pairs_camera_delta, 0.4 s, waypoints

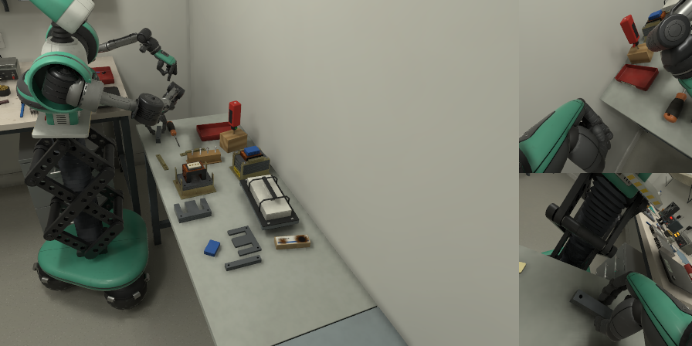R -473 -196 1842, -1 80 60, -99 6 -10, 27, tips 15 26 124, 24 67 125, 6 68 126, -10 40 66, -21 39 60. L -443 -461 1927, -8 80 60, -100 -8 -2, 0, tips 21 -44 81, 18 -47 124, 6 -44 75, -10 -40 66, -22 -39 59. Base. Camera 1005, 8 -80 -59

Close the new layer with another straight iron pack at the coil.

R: position x=+1 y=+2 z=+1 rotation rx=+0.1 ry=+0.1 rz=-0.1 grip=-4 thumb thumb_x=+0 thumb_y=+2 thumb_z=+0 index index_x=+0 index_y=-3 index_z=+0 middle middle_x=+0 middle_y=-4 middle_z=+0 ring ring_x=+0 ring_y=+0 ring_z=+0 little little_x=-1 little_y=+0 little_z=+0 | L: position x=+0 y=+0 z=+0 thumb thumb_x=+0 thumb_y=+0 thumb_z=+0 index index_x=+0 index_y=-1 index_z=+0 middle middle_x=+0 middle_y=+0 middle_z=+0 ring ring_x=+0 ring_y=+0 ring_z=+0 little little_x=+0 little_y=+0 little_z=+0 | base forward=+0 left=+0 turn_left=+0.0
